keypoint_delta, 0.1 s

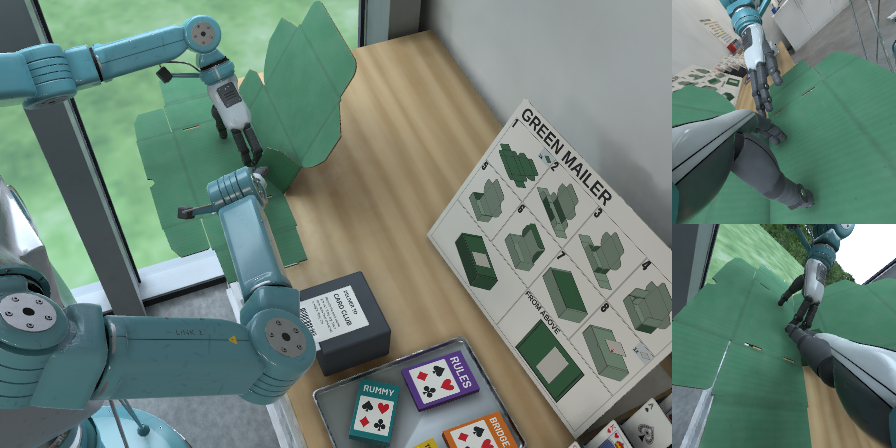R -155 1064 838, 0 100 0, 11 0 99, 29, tips 55 104 75, 27 143 97, 6 153 103. L -195 1071 1021, 1 100 -1, -59 1 80, 82, tips 16 2 124, 21 -93 126, 5 -96 125. Base. Camera 1908, 0 79 62, 100 1 0

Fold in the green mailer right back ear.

R499497492499499496500499505t500500500i499500500m503503496 L499509500500499498496501506t499498501i500499500m499501501 B500500500
